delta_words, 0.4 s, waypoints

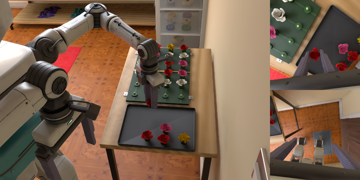R -191 589 421, 0 100 0, -44 0 -90, 128. L 7 819 855, 1 100 -1, 51 -1 -86, 35. Base. Camera 889, -5 66 75, 100 7 0

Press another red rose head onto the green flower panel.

R right 0 L left 22 up 32 away 67 tipleft 1 close 8 B500500500
